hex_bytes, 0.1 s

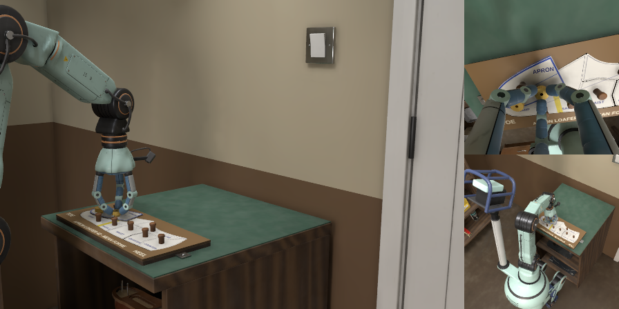R -274 376 1282, 0 100 0, 1 0 -100, 18, tips 0 -17 145, 14 8 146, -16 9 146. Base. Camera 414, 0 19 98, 100 0 0

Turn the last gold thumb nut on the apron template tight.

8008008007FF7FF8C9FA4800800800800800800800800800800800800
